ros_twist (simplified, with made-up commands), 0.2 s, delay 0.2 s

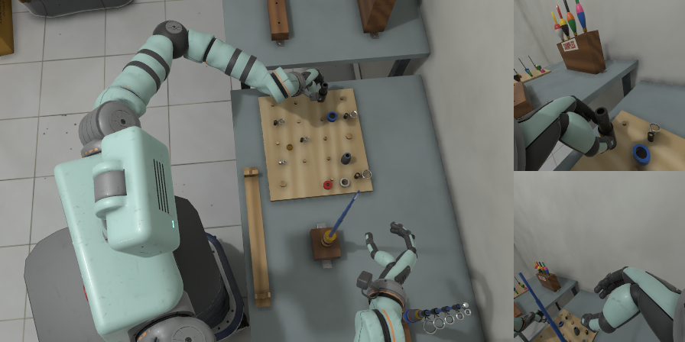R 516 -173 411, 4 87 -50, 100 -5 -1, 38, tips 13 14 104, 18 65 105, 3 65 106. L 641 292 96, 39 -32 -86, -64 -77 0, 10, tips 13 -24 104, 13 -57 105, 5 -37 55. Base. Camera 225 -274 1305, 12 32 -94, 93 -37 0

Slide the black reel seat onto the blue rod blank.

right_twist: {linear: {x: 0.000, y: 0.000, z: 0.000}, angular: {x: 0.00, y: 0.00, z: 0.00}}
right_gripper: {position: 0.038}
right_thumb: {thumb_x: 0.000, thumb_y: 0.000, thumb_z: 0.000}
right_index: {index_x: 0.000, index_y: 0.000, index_z: 0.000}
right_middle: {middle_x: 0.000, middle_y: 0.000, middle_z: 0.000}
left_twist: {linear: {x: -0.062, y: -0.148, z: 0.178}, angular: {x: -0.02, y: 0.03, z: -0.51}}
left_gripper: {position: 0.000}
left_thumb: {thumb_x: 0.000, thumb_y: 0.000, thumb_z: 0.000}
left_index: {index_x: 0.000, index_y: 0.000, index_z: 0.000}
left_middle: {middle_x: 0.000, middle_y: 0.000, middle_z: 0.000}
cmd_vel: {linear: {x: 0.000, y: 0.000}, angular: {z: 0.00}}
